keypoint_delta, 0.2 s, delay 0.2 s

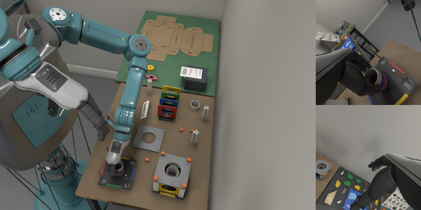R -146 405 298, 0 100 0, 92 0 -38, 96, tips 15 -12 123, 21 106 124, 4 106 125. L -136 921 464, 3 100 -1, 30 0 95, 41, tips 15 -16 125, 21 -72 125, 4 -71 125. Base. Camera 997, 2 76 65, 100 -3 0

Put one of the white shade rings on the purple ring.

R500500500 L500502500502500506498500495t500503500i500497500m500497500
